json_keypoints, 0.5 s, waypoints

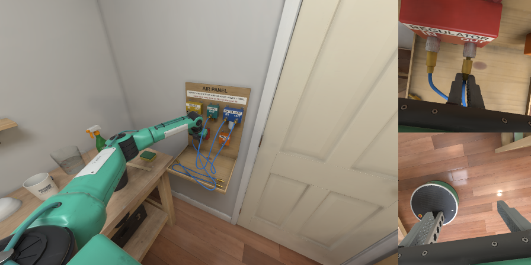R 364 -443 308, 0 0 -100, 0 -100 0, 110. L 789 346 155, 35 -1 -94, -2 -100 0, 9. Base. Head 26 32. Camera 125 39 670, 77 37 -52, 43 -90 0
{"right": {"points": [363.6, -443.2, 428.0, 364.1, -378.1, 308.0, 364.1, -508.1, 307.9]}, "left": {"points": [746.8, 347.2, 267.3, 788.8, 331.4, 155.1, 789.5, 360.3, 155.0]}, "base": [0.0, 0.0, 0.000], "head": [0.446, 0.550]}

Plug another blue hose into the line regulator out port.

{"right": {"points": [368.3, -443.3, 426.3, 368.2, -378.2, 306.4, 368.2, -508.2, 306.3]}, "left": {"points": [757.4, 346.8, 266.5, 804.5, 335.0, 156.3, 805.0, 355.0, 156.2]}, "base": [0.3, 0.1, -0.001], "head": [0.439, 0.553]}
